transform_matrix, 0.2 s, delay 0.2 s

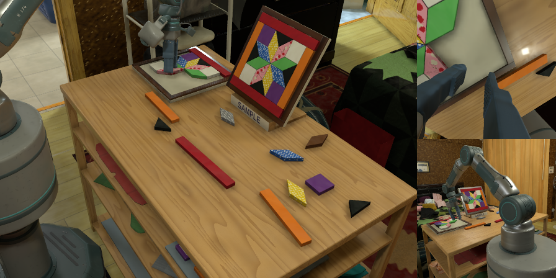R 606 -149 81, -22 -14 -97, -83 -49 26, 37. Base. Camera -348 -1160 840, 60 52 -61, 66 -75 2
matrix: 0.507 -0.833 -0.222 0.606 -0.862 -0.489 -0.136 -0.149 0.004 0.260 -0.966 0.081; gripper: 0.037
base: 0.000 0.000 0.000

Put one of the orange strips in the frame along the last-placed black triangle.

matrix: 0.008 -0.959 -0.284 0.524 -1.000 -0.009 0.002 -0.210 -0.005 0.284 -0.959 0.066
